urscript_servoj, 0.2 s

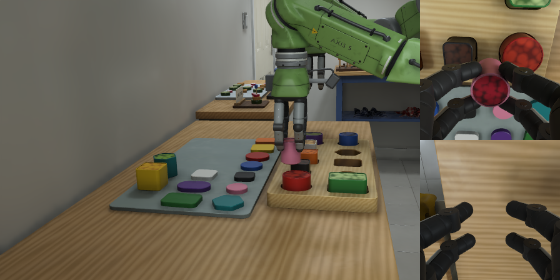R joints 45 -24 72 69 110 159 -25, 342 -459 138, 0 0 -100, -1 100 0, 31, tips 18 -24 147, 18 24 146, -18 24 146, -18 -24 146. L joints -13 -42 63 94 115 154 38, 350 136 103, 1 1 -100, 0 100 1, 15, tips 19 15 146, 18 -16 146, -18 -15 145, -18 15 146. Torso joints 788. Base. Camera 244 1045 342, 28 -93 -24, -96 -27 -5
servoj([0.7853, -0.4204, 1.2495, 1.2128, 1.9270, 2.7763, -0.4364]) # right
rq_move(191) # right
set_thumb([0.018, -0.024, 0.147]) # right
set_index([0.018, 0.024, 0.146]) # right
set_middle([-0.018, 0.024, 0.146]) # right
set_ring([-0.018, -0.024, 0.146]) # right
servoj([-0.2303, -0.7310, 1.1004, 1.6480, 2.0009, 2.6791, 0.6670]) # left
rq_move(224) # left
set_thumb([0.019, 0.015, 0.146]) # left
set_index([0.018, -0.016, 0.146]) # left
set_middle([-0.018, -0.015, 0.145]) # left
set_ring([-0.018, 0.015, 0.146]) # left
set_torso([0.788])
set_base([0.000, 0.000, 0.0000])

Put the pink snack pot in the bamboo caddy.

servoj([0.7854, -0.4212, 1.2495, 1.2140, 1.9274, 2.7760, -0.4363]) # right
rq_move(190) # right
set_thumb([0.019, -0.023, 0.147]) # right
servoj([-0.3541, -0.8432, 1.0261, 1.8275, 1.9986, 2.6878, 0.7848]) # left
rq_move(254) # left
set_thumb([0.018, 0.005, 0.142]) # left
set_index([0.018, 0.001, 0.139]) # left
set_middle([-0.018, 0.000, 0.139]) # left
set_ring([-0.018, -0.001, 0.139]) # left
